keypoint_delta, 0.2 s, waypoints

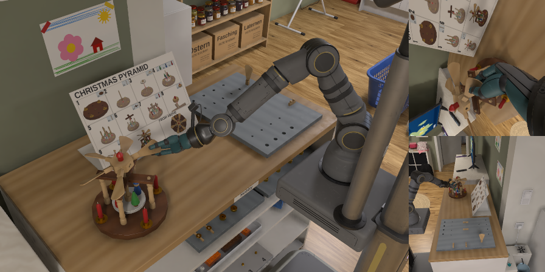R -141 769 890, -93 -8 -35, -21 90 38, 0, tips 13 35 104, 20 45 105, 6 46 105. Base. Camera 971, 1 63 78, 100 -1 0

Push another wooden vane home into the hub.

R499501500t501503499i500498499m500498499 B500500500
